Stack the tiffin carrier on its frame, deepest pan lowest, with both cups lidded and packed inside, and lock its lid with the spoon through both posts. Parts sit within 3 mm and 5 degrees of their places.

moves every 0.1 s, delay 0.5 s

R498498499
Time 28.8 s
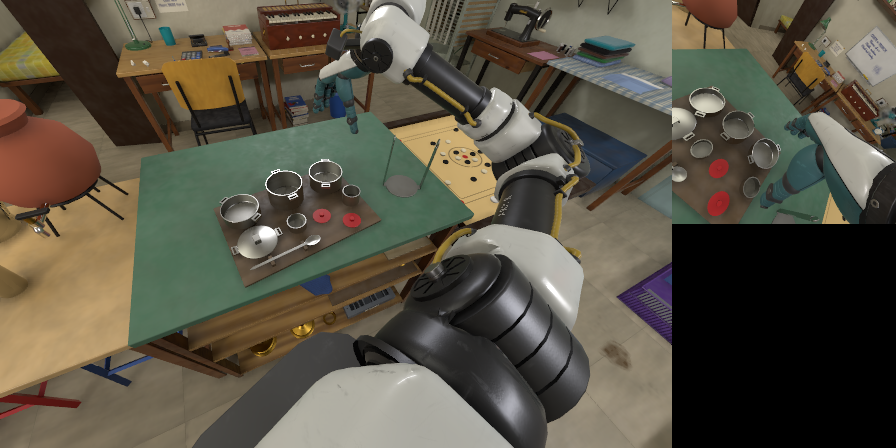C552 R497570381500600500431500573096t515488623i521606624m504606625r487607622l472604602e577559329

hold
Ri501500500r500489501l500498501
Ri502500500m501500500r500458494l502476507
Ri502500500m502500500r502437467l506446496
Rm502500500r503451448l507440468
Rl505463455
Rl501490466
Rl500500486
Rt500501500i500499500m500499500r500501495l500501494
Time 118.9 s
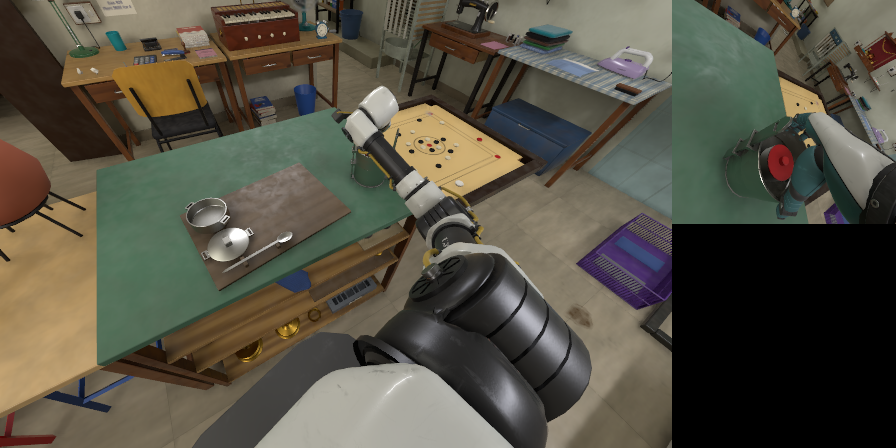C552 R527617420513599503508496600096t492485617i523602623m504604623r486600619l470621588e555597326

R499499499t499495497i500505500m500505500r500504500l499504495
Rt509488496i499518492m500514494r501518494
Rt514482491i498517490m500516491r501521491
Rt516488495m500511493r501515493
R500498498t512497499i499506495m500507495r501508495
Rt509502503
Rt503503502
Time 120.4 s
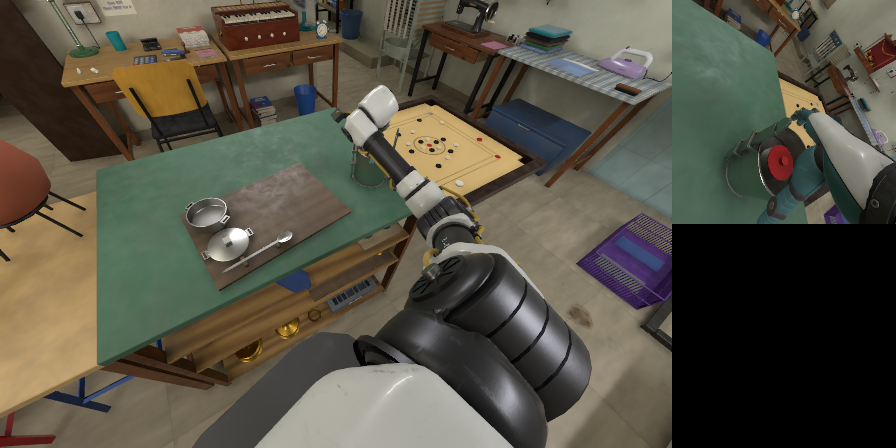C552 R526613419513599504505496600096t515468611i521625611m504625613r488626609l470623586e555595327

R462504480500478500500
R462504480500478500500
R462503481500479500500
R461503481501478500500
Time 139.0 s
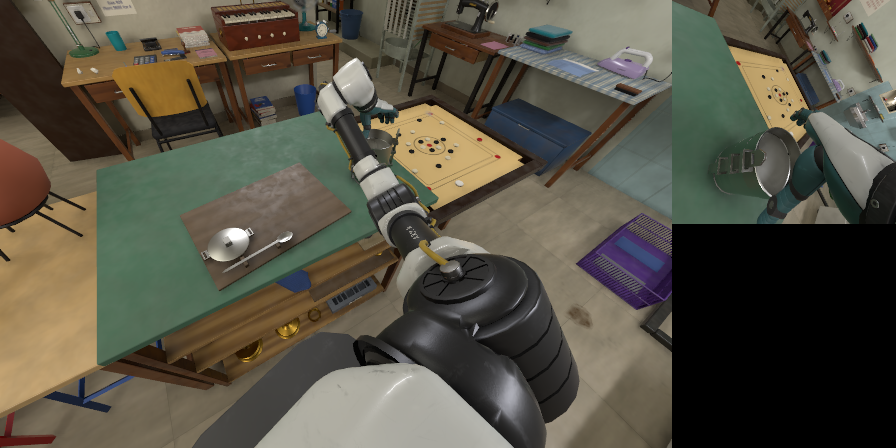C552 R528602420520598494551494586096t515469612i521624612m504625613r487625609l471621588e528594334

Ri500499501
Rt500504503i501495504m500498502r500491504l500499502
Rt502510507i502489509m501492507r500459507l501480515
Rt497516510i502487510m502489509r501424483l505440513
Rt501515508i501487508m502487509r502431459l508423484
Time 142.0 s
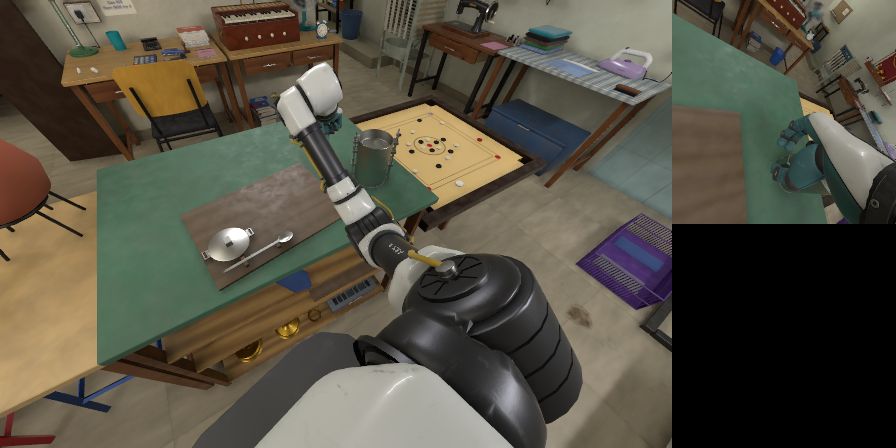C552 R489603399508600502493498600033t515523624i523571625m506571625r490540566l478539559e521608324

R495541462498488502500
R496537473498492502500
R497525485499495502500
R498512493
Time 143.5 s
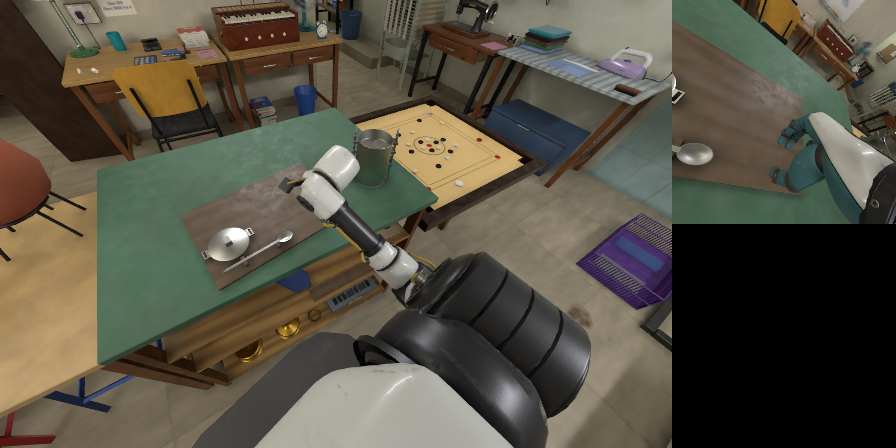C552 R484627370500600500460500592036t515521624i523572625m506572625r490540566l478539560e544622302

B505521527
R496498497500500499500 B507535545
B508545557
B509549562
B509546558
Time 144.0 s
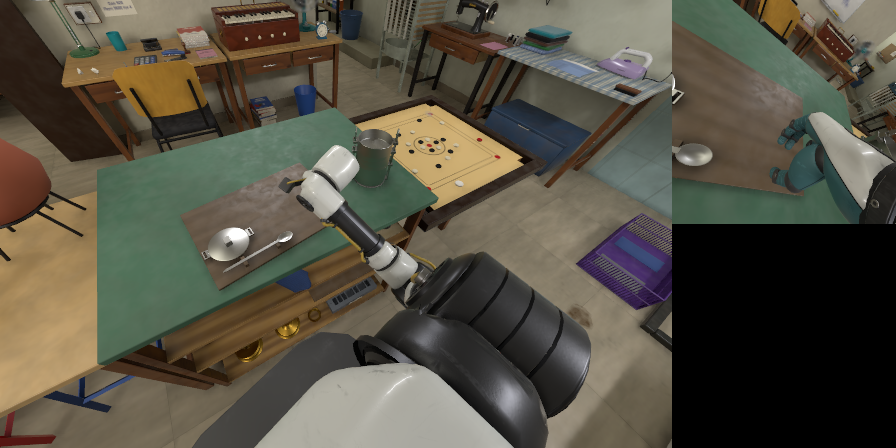C552 R484627370500600500460500592036t515521624i523572625m506572625r490540566l478539560e542622302

B507538548
B505524532
hold
hold
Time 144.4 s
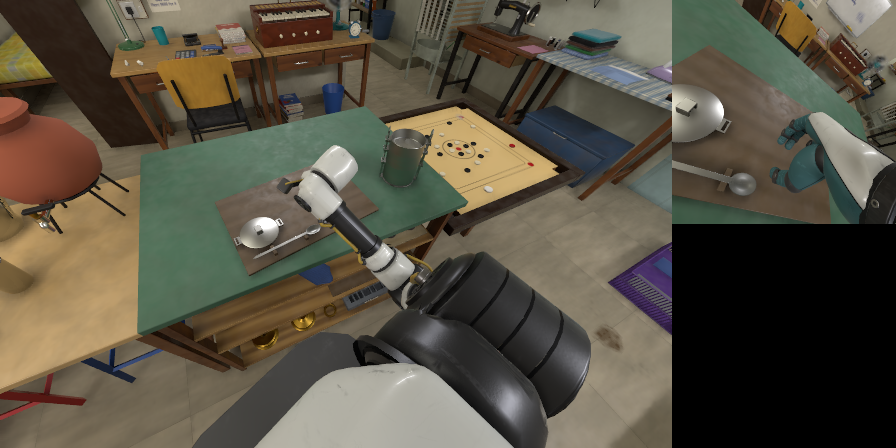C552 R483626368500600500460500591036t515521624i523572625m506572625r490540566l478539560e537623300

hold
hold
hold
hold
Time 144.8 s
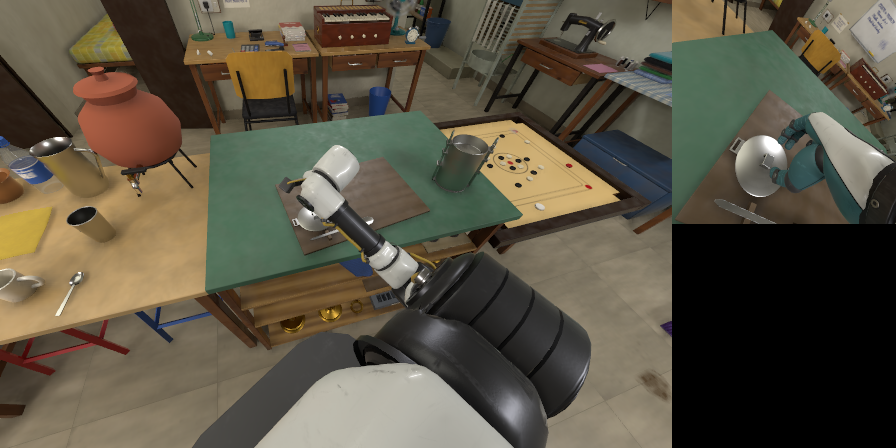C552 R486626370501600500460500592036t515521624i523572625m506572625r490540566l478539560e547622304

hold
hold
R501499500
hold
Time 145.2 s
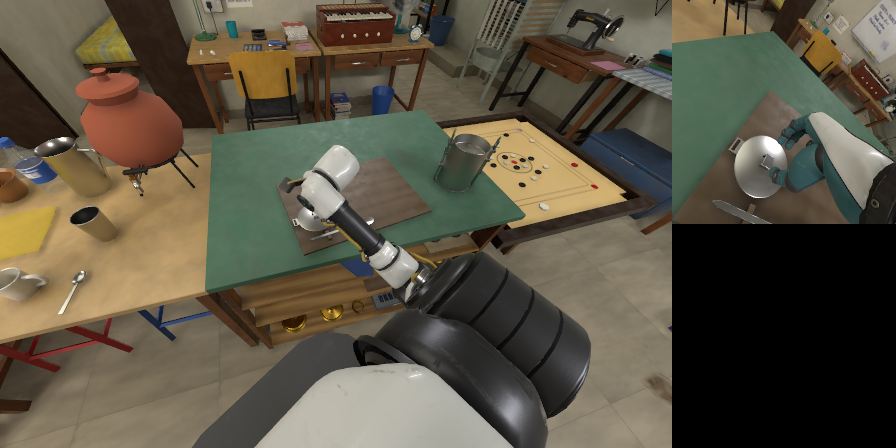C552 R484627369500600500460500592036t515521624i523572625m506572625r490540566l478539560e542622301

hold
hold
hold
hold
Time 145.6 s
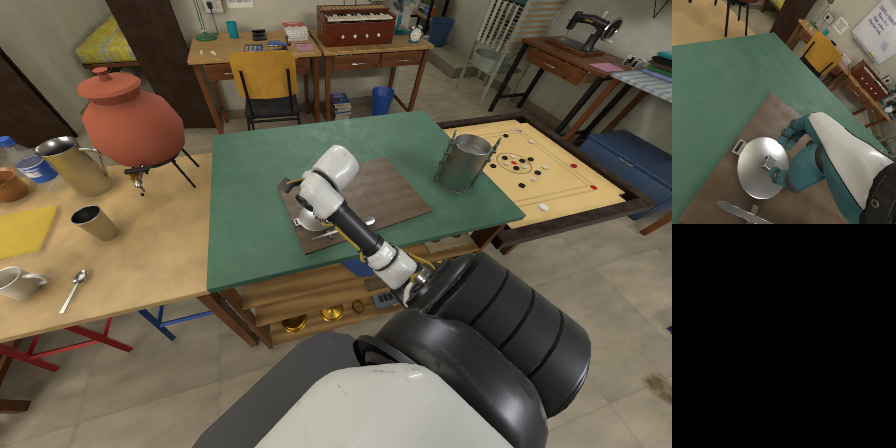C552 R484627370500600500460500592036t515521624i523572625m506572625r490540566l478539560e544622302

R501517499
R502533499500501500500
R502534498
R500517499
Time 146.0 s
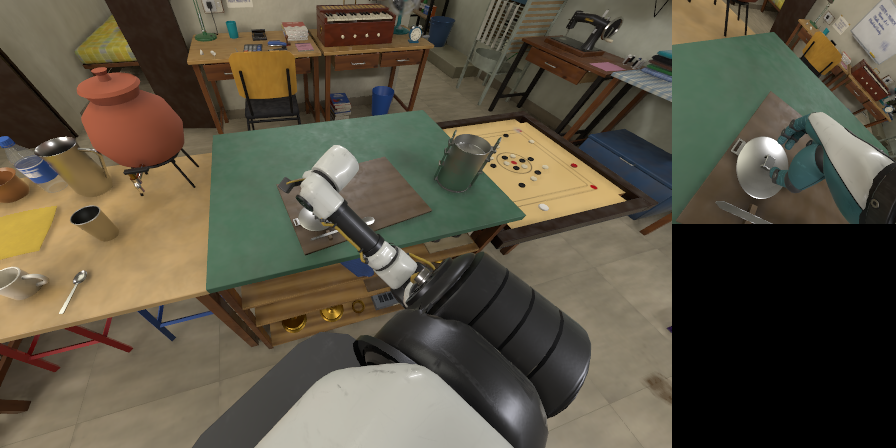C552 R484627370500600500460500592036t515521624i523572625m506572625r490540566l478539560e543622302

R499505499
hold
hold
hold
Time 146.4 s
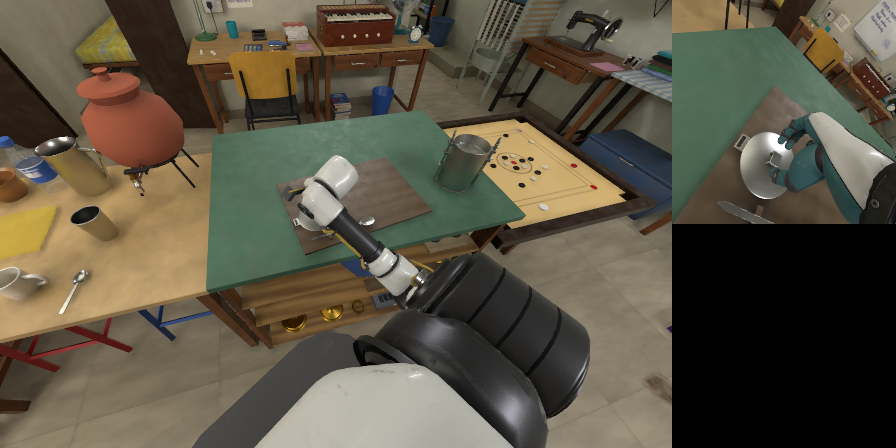C552 R485636370500600500460500592036t515521624i523572625m506572625r490540566l478539560e545624297

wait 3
Rt500506500i500496500m500496500
hold
Rt500506500i500496500m500496500
Rt500504500i500496500m500496500
Rt500504500i500496500m500496500
Rt500504500i500496500m500496500
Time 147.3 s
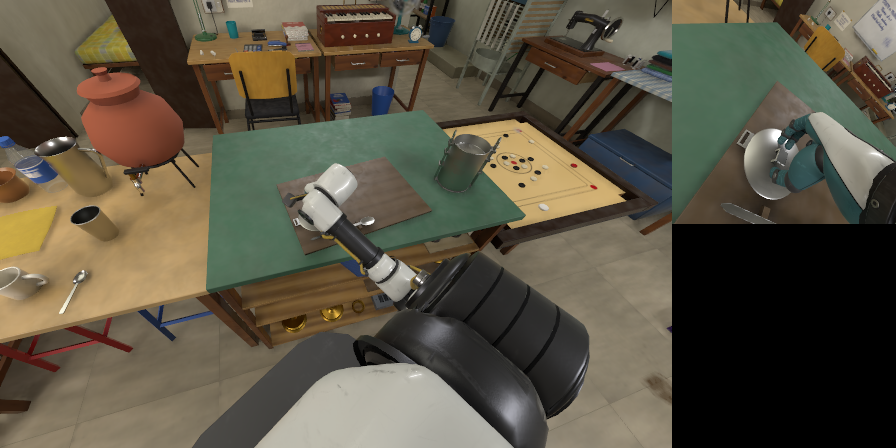C552 R485638370500600500461500592036t515521624i523572625m506572625r490540566l478539560e545625296

Rt500504500i500496500m500496500
Rt500499500i500496500m500501500
Rt500506498i500498499m500498499r500500499l501500499
R500499499t501513496i499496498m500495498r500500497l501500497
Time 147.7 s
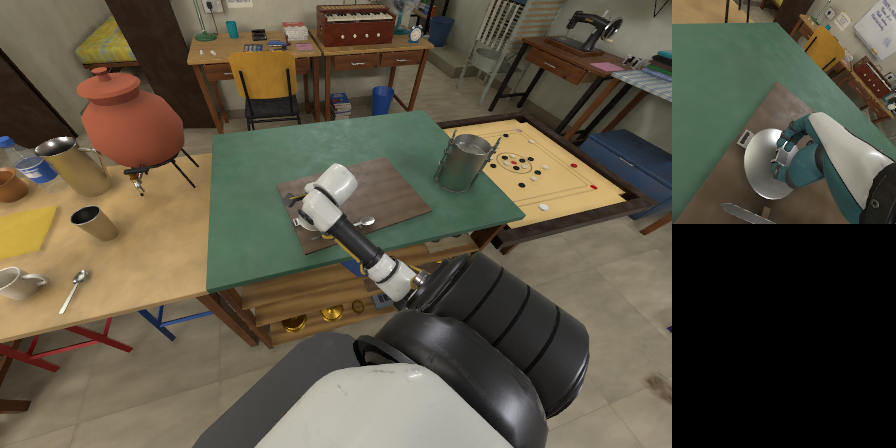C552 R485638370500600500461500592023t515528624i523567625m506566625r490540566l478539560e545625296

Rt502519494i499494498m500493497
Rt502517495i499493498r500500497l501500497
Rm500493497r500500497
Ri499492498l500500498
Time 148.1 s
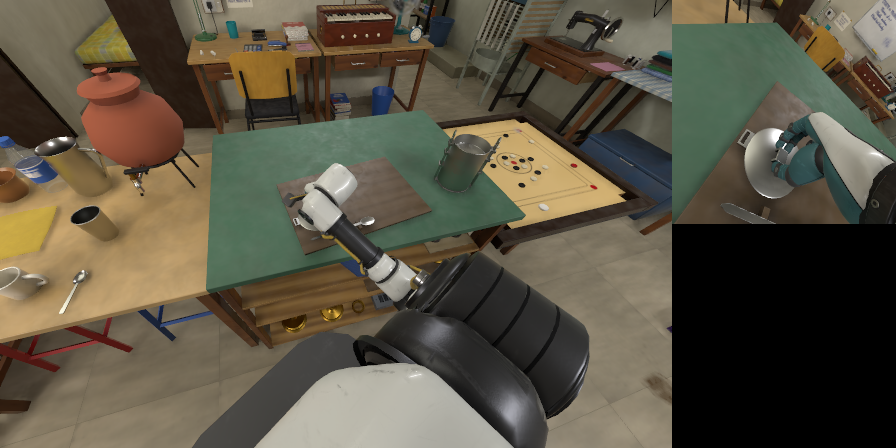C552 R485638370500600500461500592020t515529625i524563625m506565625r490540566l479539560e545625296

Rt501515495r500500497l500500498
hold
Rr500501497l500501498
R499496500
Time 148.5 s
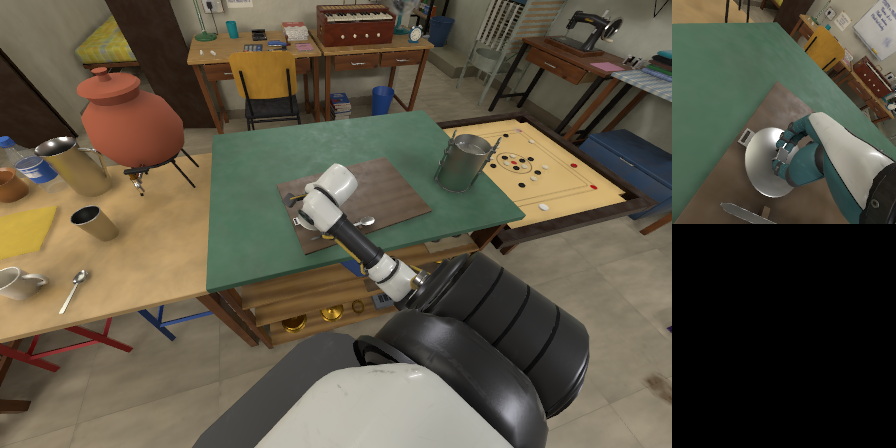C552 R485638370500600500461500592017t515532624i523564625m506564625r490540562l479539556e545625296

R500485502
R500472508r500501498l500501498
R502469522501501500500
R504474536500502500500
R506478548r499502499
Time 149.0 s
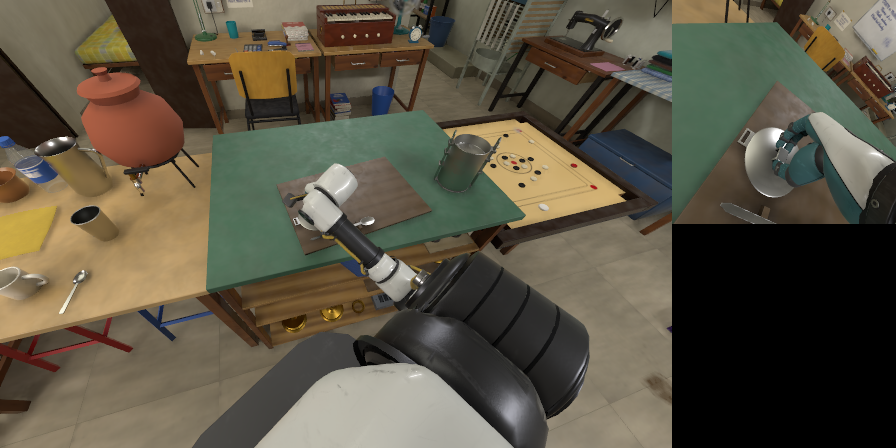C552 R485638370500600500461500592017t515532624i523564625m506564625r490541558l479540553e545625296

R507476555500502500500
R507475557501502500500
R507474557501503500500
R507475557
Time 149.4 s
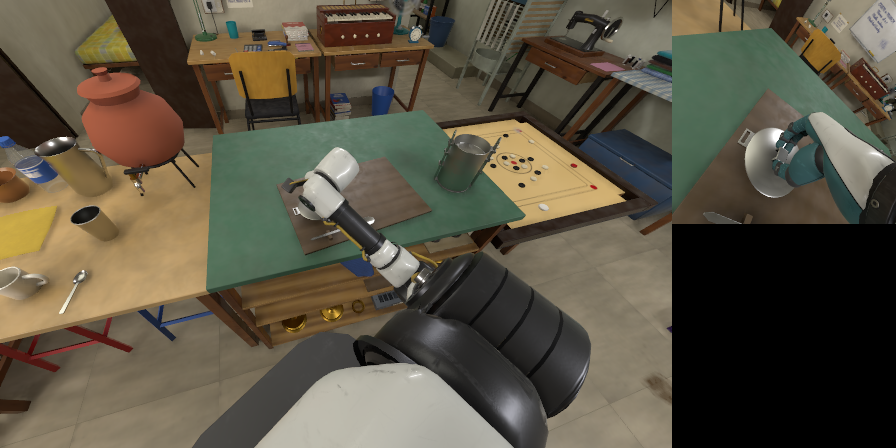C552 R486629377500600500462500592017t515532624i523564625m506564625r490542556l478541551e545619306

R507474557501503500500
R507475557
R508475556501503500500
R514475550
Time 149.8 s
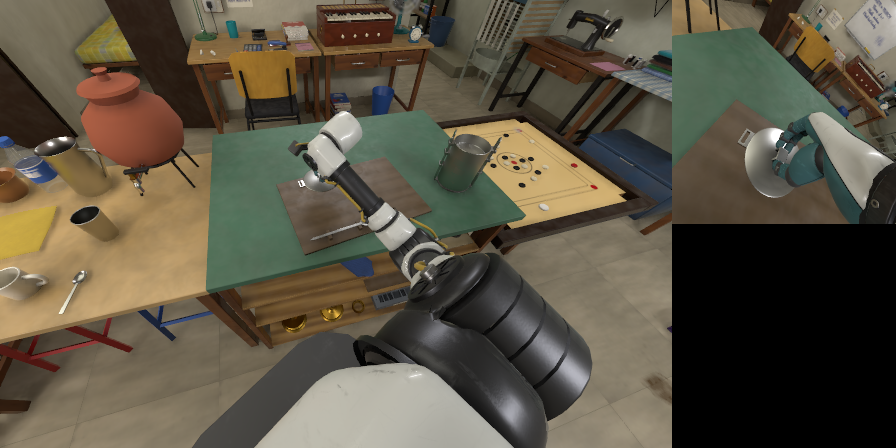C552 R488620399500600499464501593017t515532624i523564625m506564625r490543556l478541551e540610320

R523475540501502500500
R537474526502502500500
R549474514502503500500
R556475506501503499500
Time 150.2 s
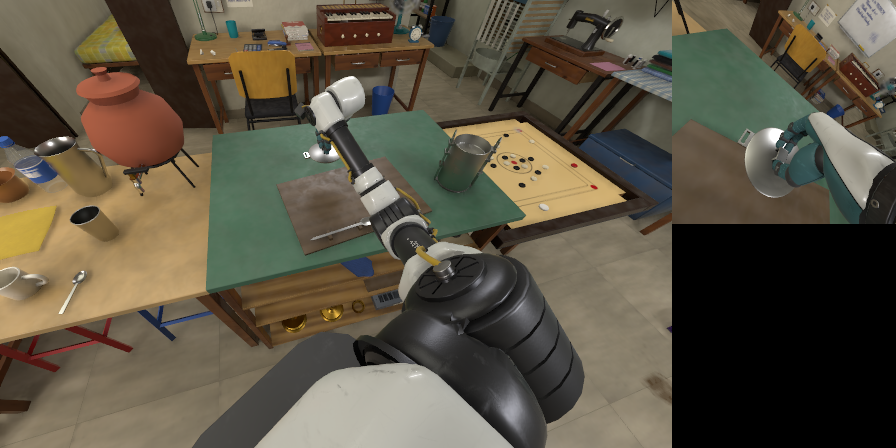C552 R492611421500600499467501594017t515532624i523564625m506564625r490543556l478541551e527597332

R558475504501503500500
R558475503
R559475503501502500500
R559474503500502499500
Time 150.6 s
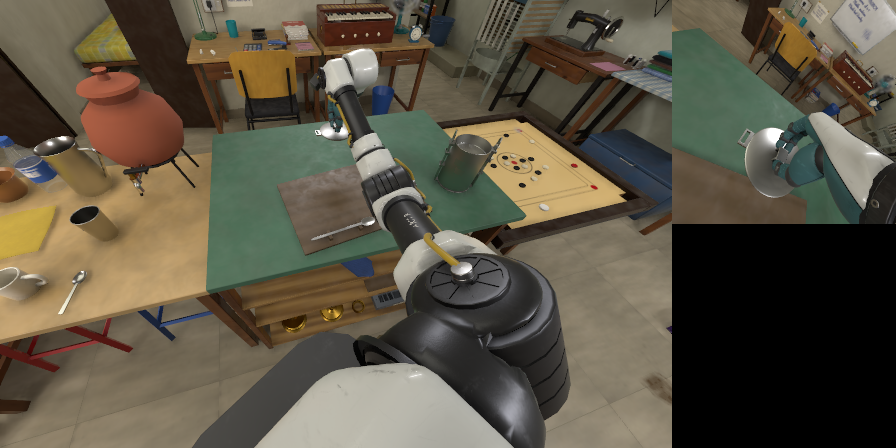C552 R504602433500600500470500595017t515532624i523564625m506564625r490543556l478541551e528585338

R558474503500503500500
R557475502500503500500
R553477502
R541482501500502500500
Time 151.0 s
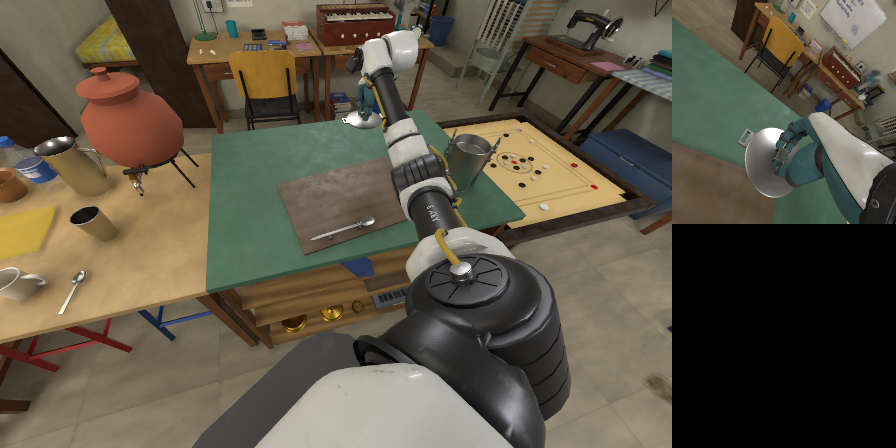C552 R527594436500600500473500596017t515532624i523564625m506564625r490543556l478541551e542579340

R526487499
R513493498
hold
hold
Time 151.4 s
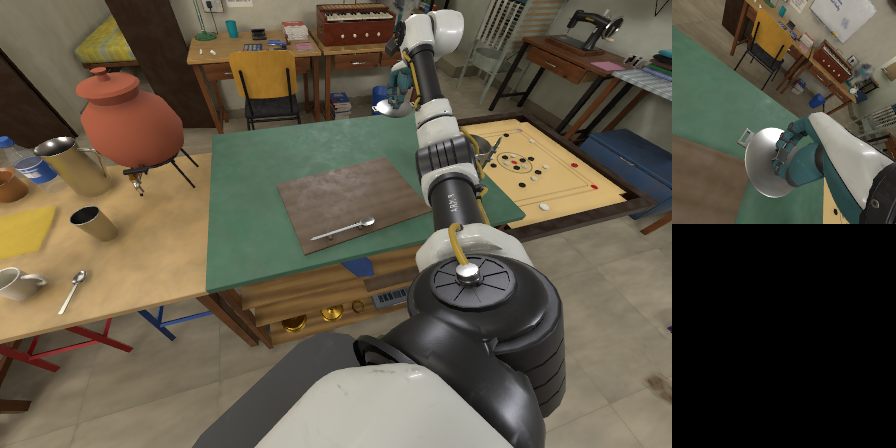C552 R548585438500600500476500597017t515532624i523564625m506564625r490543556l478541551e549568341

hold
hold
hold
R500497495
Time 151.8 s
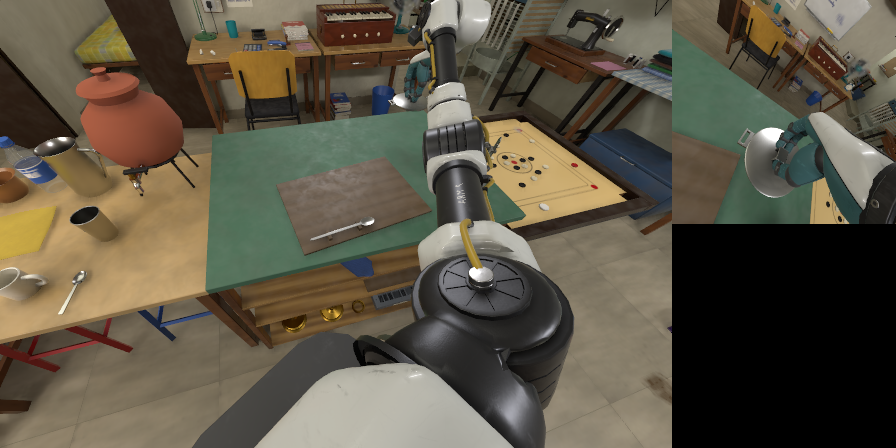C552 R556582438499600500477500597017t515532624i523564625m506564625r490543556l478541551e548563342

hold
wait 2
R499498497 B500500499
B501501492
B504503478
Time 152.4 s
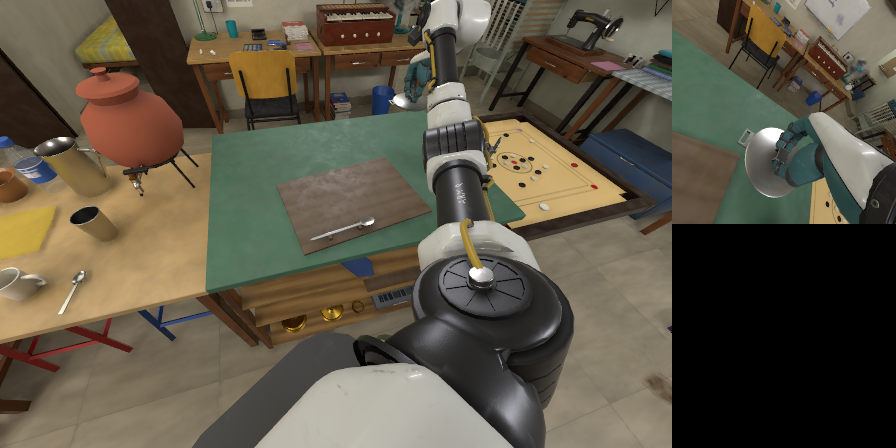C552 R556582438500600500477500597017t515532624i523564625m506564625r490543556l478541551e549564342

B507505462
B509507449
B511508439
B513509431
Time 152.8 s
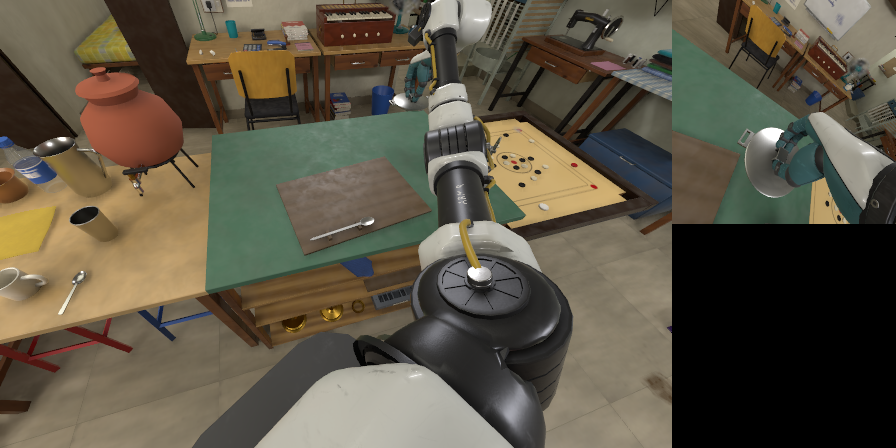C552 R555582438500600500477500597017t515532624i523564625m506564625r490543556l478541551e549564342

B513509427
Rt502515495l500501500 B513509427
B512508431
B511507439
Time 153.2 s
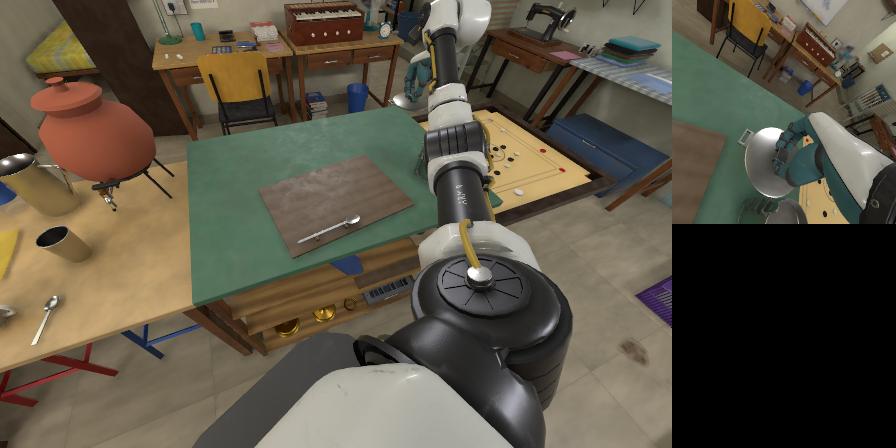C552 R555582438500600500477500597017t515532624i523564625m506564625r490543556l478541551e549564342

B509506451
B506505465
B503503480
hold
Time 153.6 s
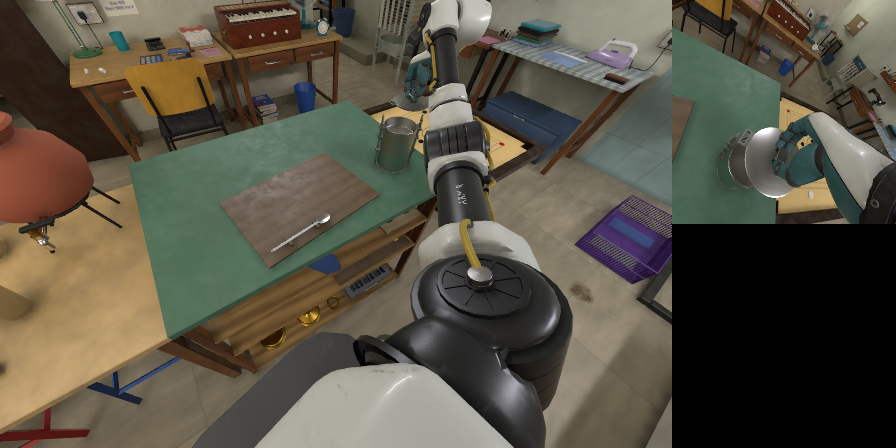C552 R556582438500600500477500597017t516532624i523564625m506564625r490543556l478542551e549564342

hold
hold
B500500500
hold
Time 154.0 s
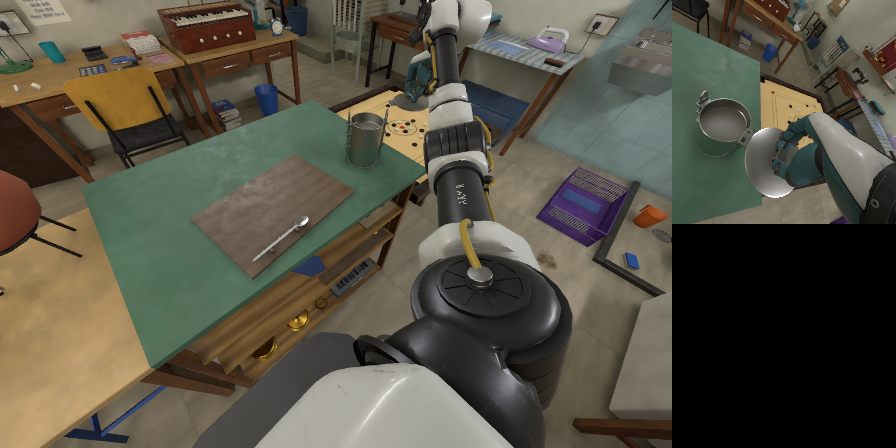C552 R556582438500600500477500597017t516532624i523564625m506564625r490543556l478542551e549564342

hold
R493499498
R485501500
R471504503
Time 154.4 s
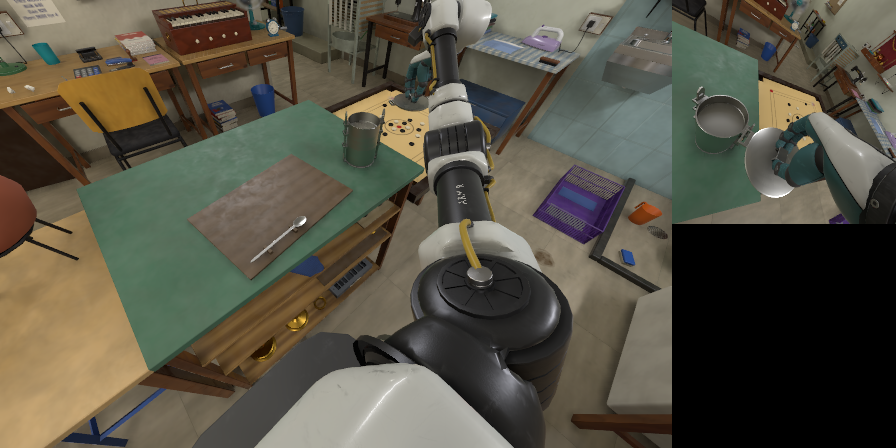C552 R555582438500600500477500597017t516532624i523564625m506564625r490543556l478542551e549564342

R459506505501501500500
R449508507
R446509508502501501500
R449508508
R457508506
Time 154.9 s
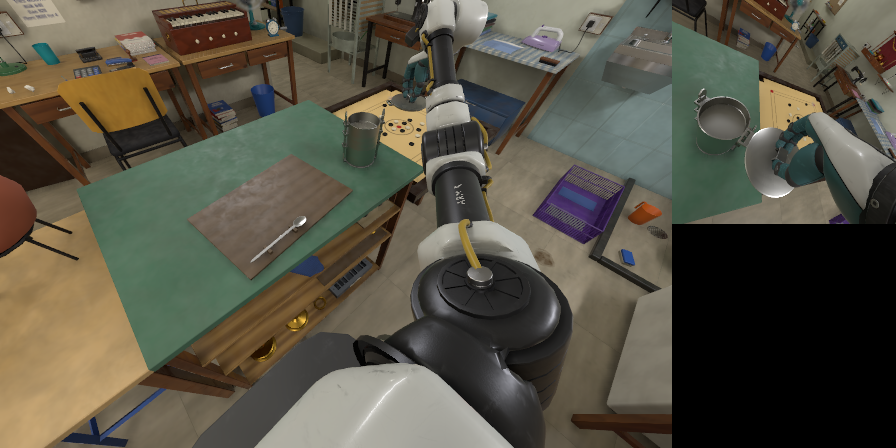C552 R552583439500600500477500597017t516532624i523564625m506564625r490543556l478542551e546565342

R471507504
R483508501
R494505499
hold
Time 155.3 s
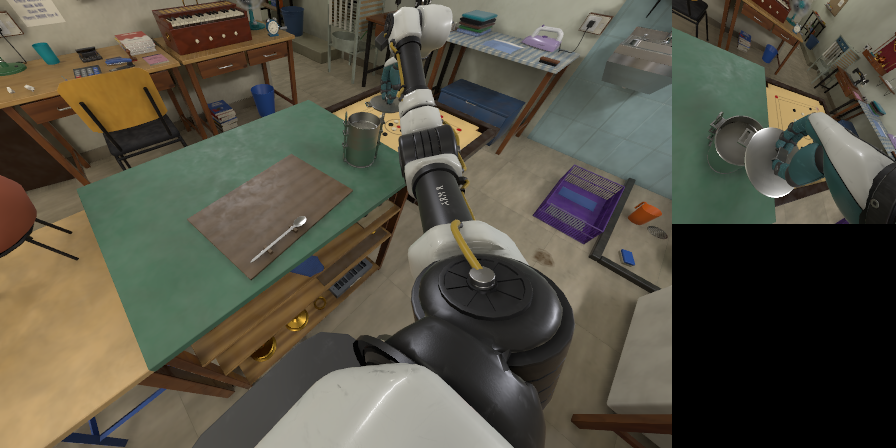C552 R533587442499600501478498598017t516532624i523564625m506564625r490543556l478542551e534568344

hold
hold
Rt501514496i499491497
hold
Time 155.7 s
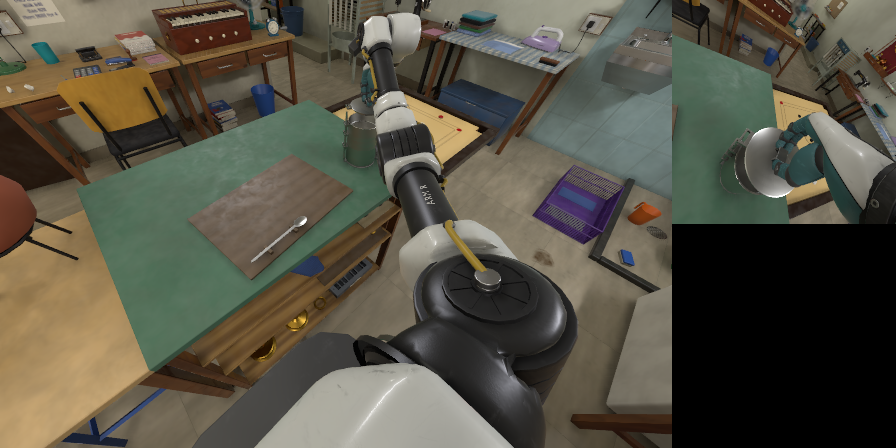C552 R523591444499600502479498598017t516532624i523564625m506564625r490543556l478542551e528568344

hold
hold
hold
hold
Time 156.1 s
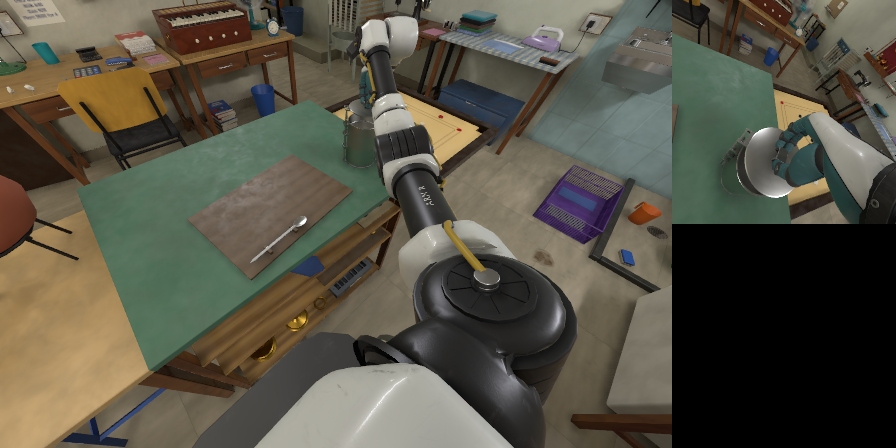C552 R523591445499600502479498598017t516532624i524564625m506564625r490543556l478542551e528568344

hold
hold
R501497498
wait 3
R500498497
R500499497
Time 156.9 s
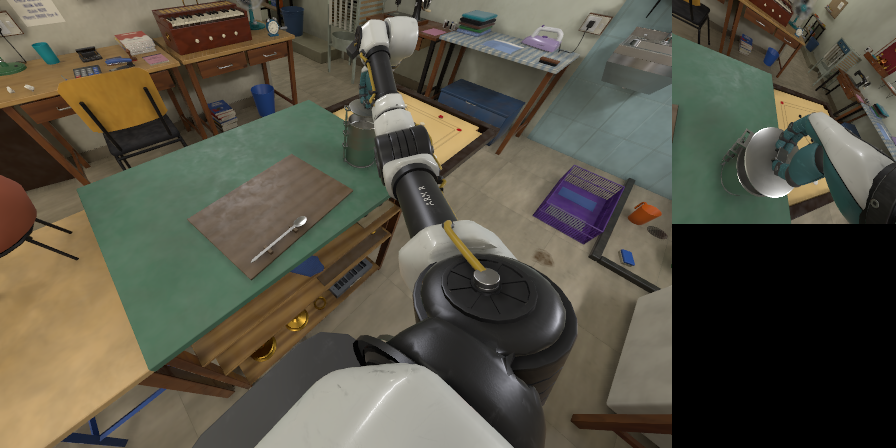C552 R523591445499600502478498598017t515531624i524563625m506564624r490543556l478542551e528568344

R500500497
R500501497500501500500
R501501498
R500502498
R500502497
R500503497
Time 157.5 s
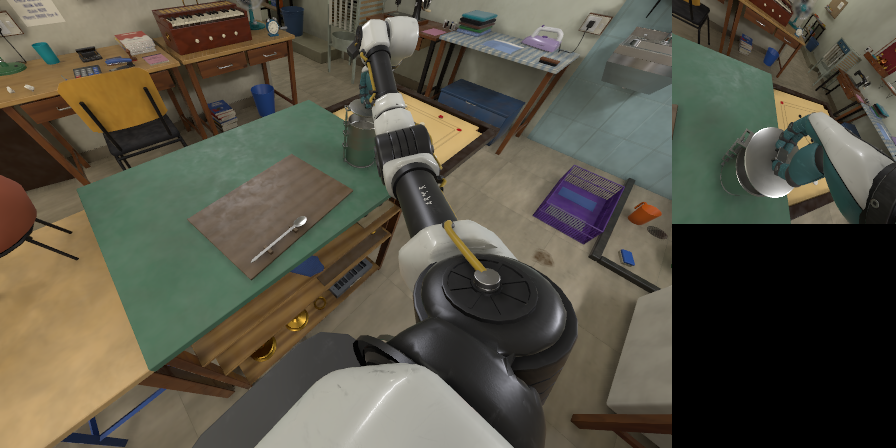C552 R523591445499600502478498598017t515531624i524563625m506564624r490543556l478542551e528568344

R501503497
R500503497
R500503497
hold
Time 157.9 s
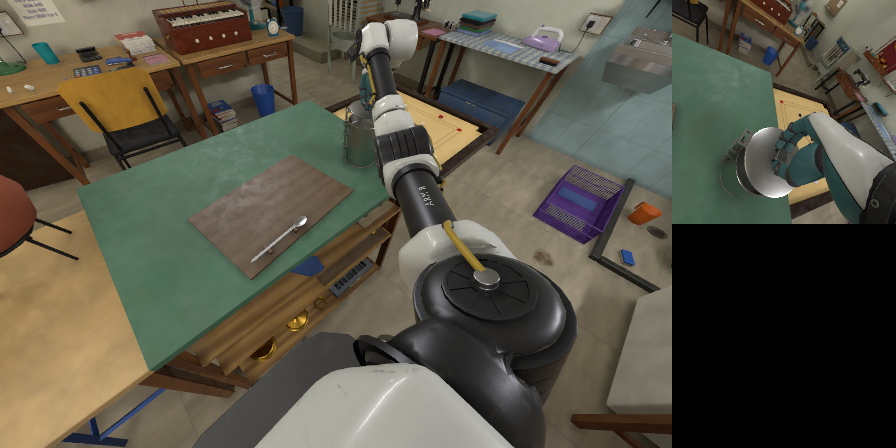C552 R523593445499600502479498598017t515531624i524563625m506564624r490543556l478542551e528569344

R500500498
hold
hold
R500497497
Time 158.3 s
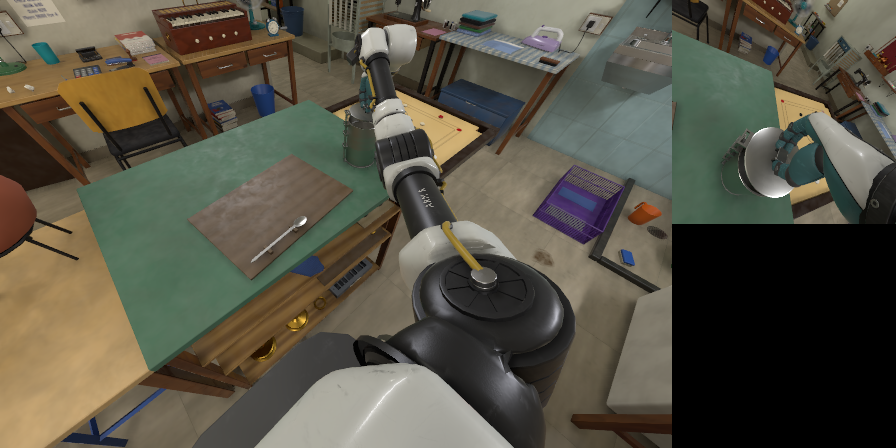C552 R523595445499600501479498598017t515531624i524563625m506564624r490543556l478542551e528570344

hold
hold
R500500497500501499500
R500503497
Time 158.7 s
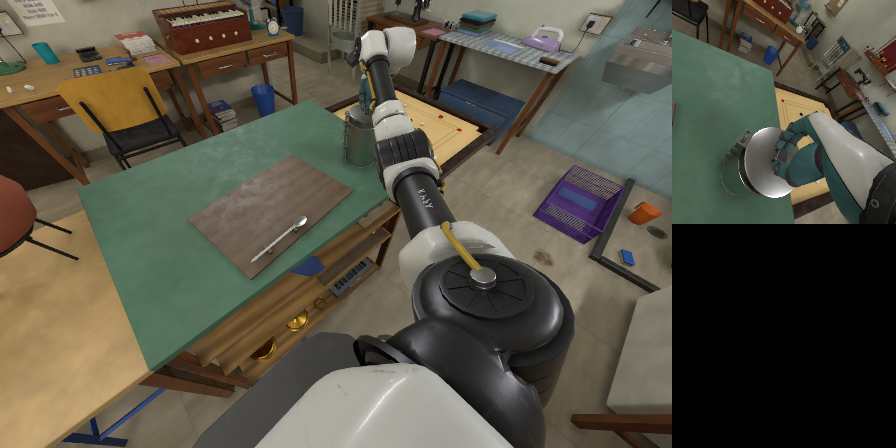C552 R523596445499600502479498598017t515531624i524563625m506564624r490543556l478542551e528570344

R499508497
R500510497499500500500
R500510497
R500507498
R500505498
R500503497
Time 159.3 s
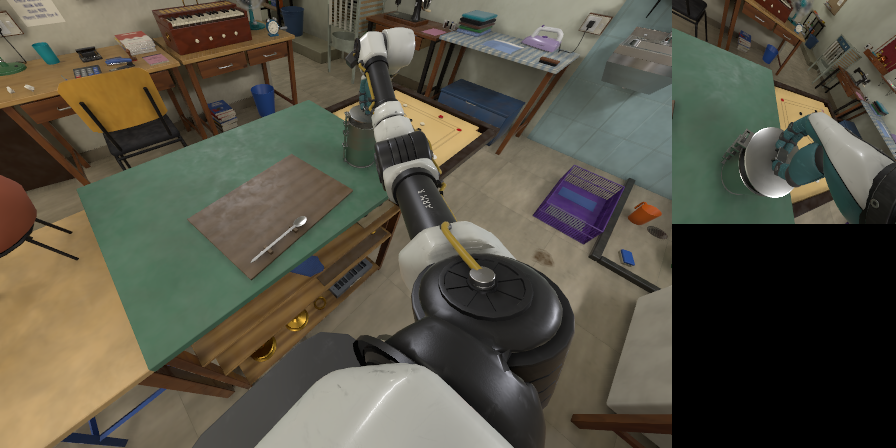C552 R523597445500600501480499598017t515531624i524563625m506564624r490543556l478542551e528572344

hold
hold
hold
Rt499491500i500503500m501504499
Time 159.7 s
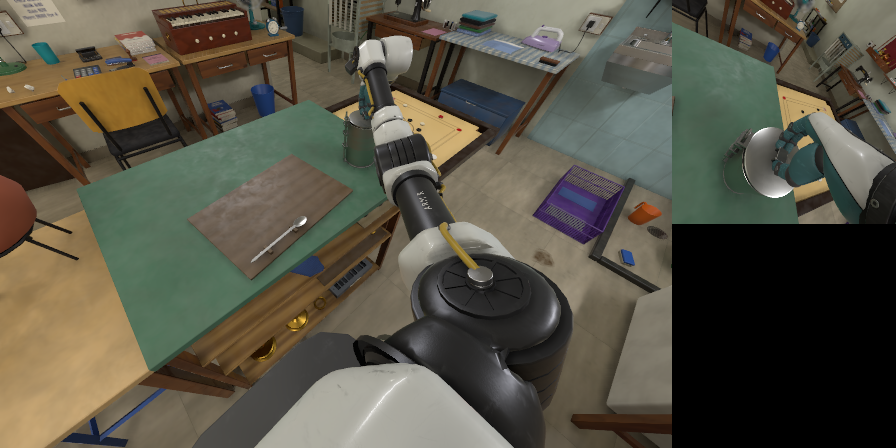C552 R523601445499600500480500598017t515531624i524563625m506564624r490543556l478542551e528572343

hold
Rt499490500i499504500
Rt499490499i500503499m500505500
Rt499488500i500504500m500506501
R500498498t499494500i501505500
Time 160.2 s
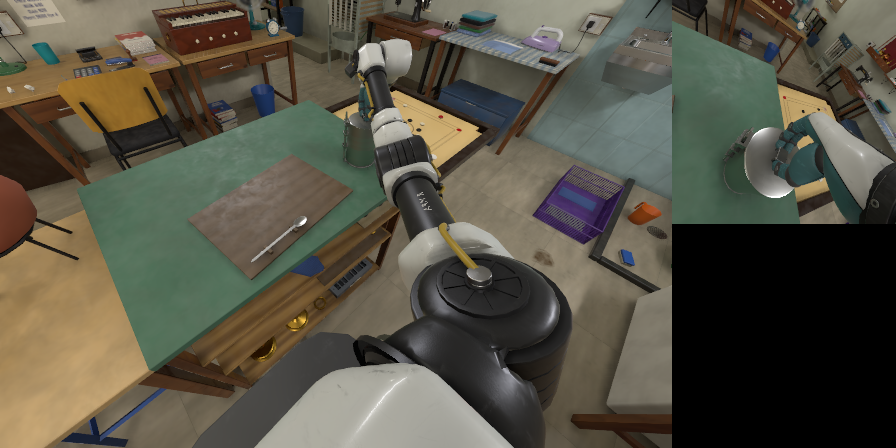C552 R523602445499600500480500598018t515531624i524563625m506564624r490543556l478542551e528573343

Rt500502500i499504501m498502501
Rt500506500m498500501
Rt501509501
Rt501508500
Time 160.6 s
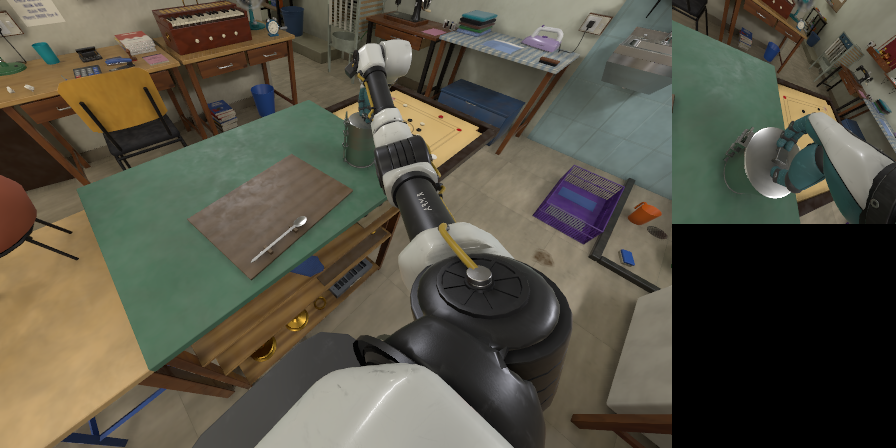C552 R523602445500600500480500598035t514519624i523568624m507570623r490543556l478542551e528573343

Rt502509500
Rt502507500
Rt501503500
R500491497t500497500
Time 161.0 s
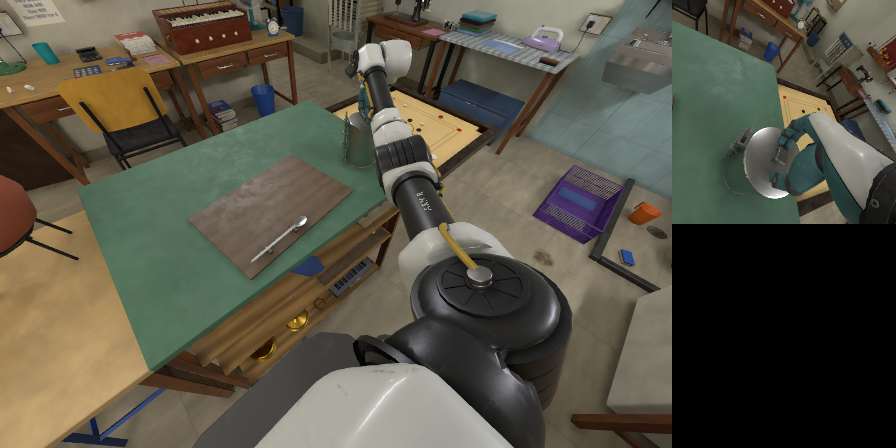C552 R523602445500600500480500598039t514518624i523572625m505573625r490543556l478542551e528573343

R500478497t500492499
R500473497t499492500i499500500m499500500
R500481497t499496500
Rt499500500
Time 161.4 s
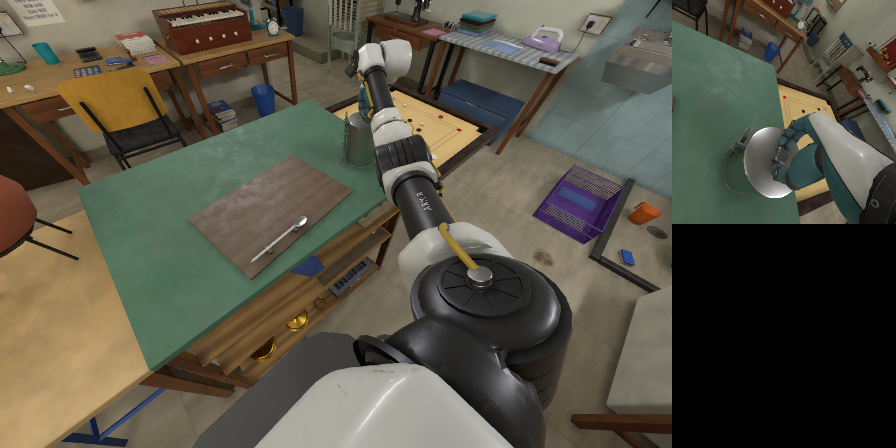C552 R523602445500600500480500598031t515527624i522572625m505573625r490543556l478542551e528573343

hold
R500498498
Rm500501500r500499502l501499502
Ri501501500m501501500r501496504l500499503
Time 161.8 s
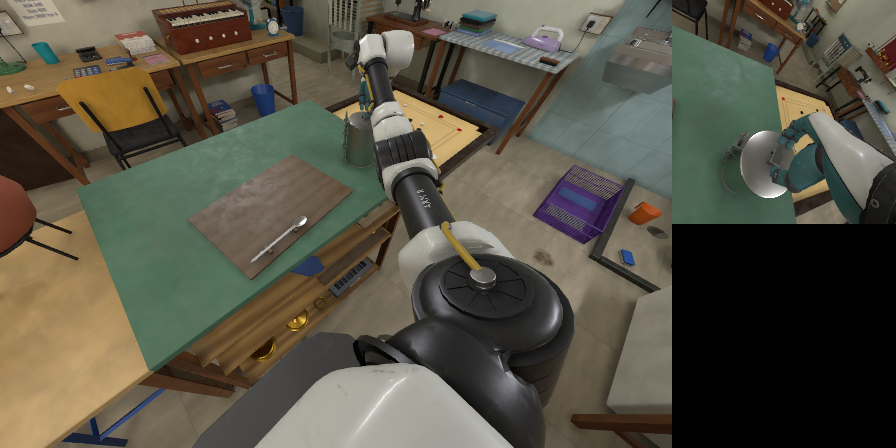C552 R523596445500600500480500598038t515520624i522572625m505573625r490543556l478542551e528570344

Rt501494500i502507500m501507500r500499505l500499504
Rt501482500i502519500m501518500r500499503l501497504
Rt501471500i501528500m501528500r500501504l501498504
Rt501476499m501525500l501499504
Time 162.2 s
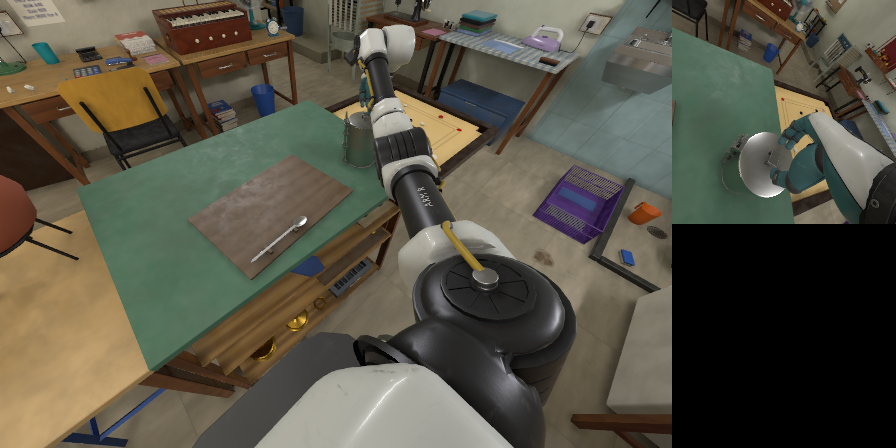C552 R523595445500600500480500598037t514520624i521572625m504573625r490543556l478542551e527569344

Rr500501503l501500502
Rt500494499i500505499r500500502l500500502
Rl500500501
Rr500499501
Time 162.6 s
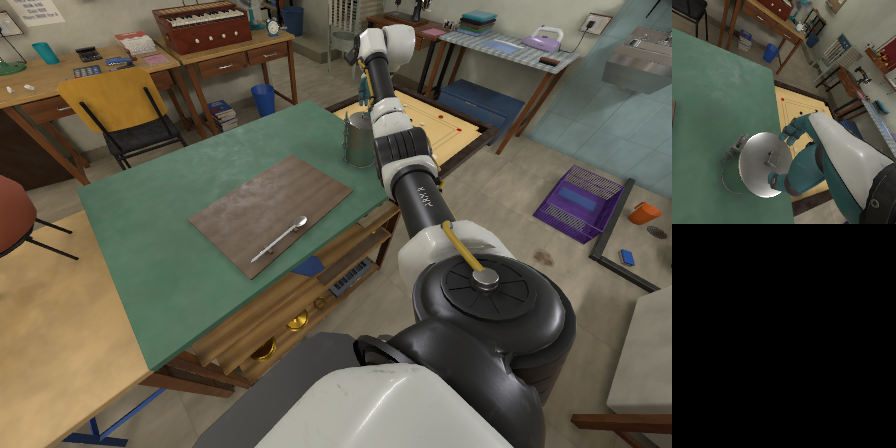C552 R523595445500600500480500598074t515503625i524592626m506591626r490541562l478539556e527569344

R500497497t500506502i500494501m500494500r500499501
R497492494t500515502i500488501m500488500r500499501
R494486490500499500500t500514501m500488500
R488478482500498500500t500509499i500494498m500488500
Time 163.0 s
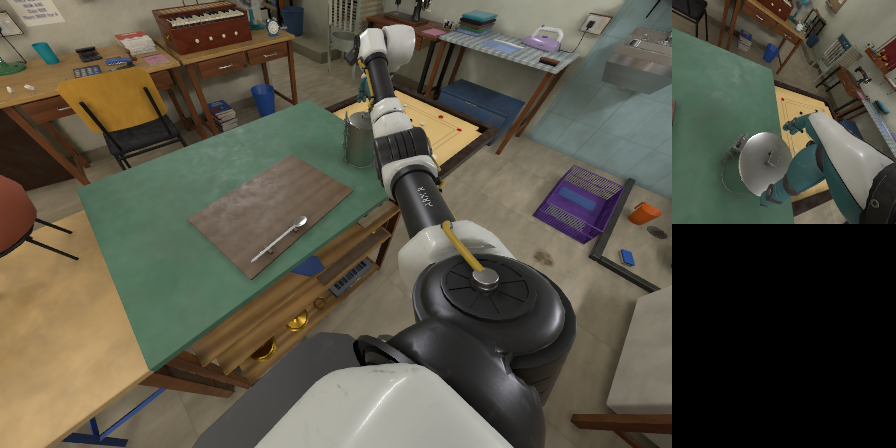C552 R523595445500600500480500598096t515488623i524605625m506606625r490541565l478539559e527569344

R483473474501497500500t500508499i500493499m500488500
R478479467501496500500t500512500i500490500m500488500
R474490463500495500500t500514500i500488500m500488500
R472502461499494500500t500512500i500489500m500488500
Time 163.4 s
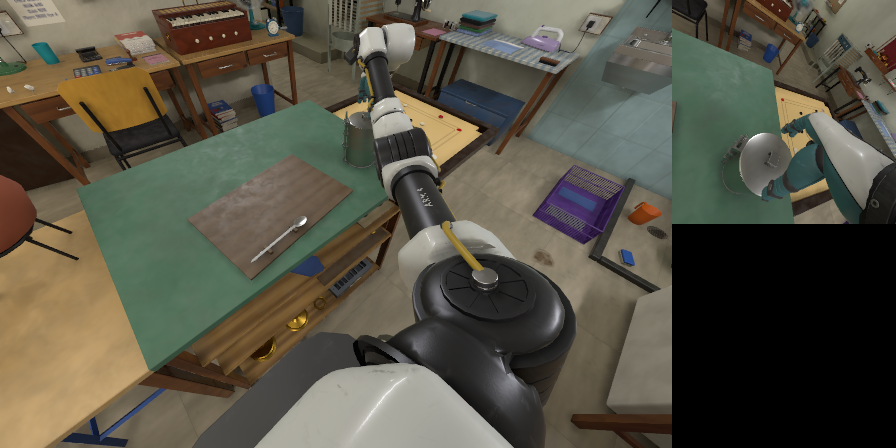C552 R522593444500600500480499598078t515501625i523593626m506595625r490540566l478539560e528570344

R471507461499494501500t500510500i500488500m500488500
R472509461500494501500t500509500i500488500m500495500
R472508461500495501500t500507500i500494500m500495500
R472508461500495500500t500503500i500496500m500496500
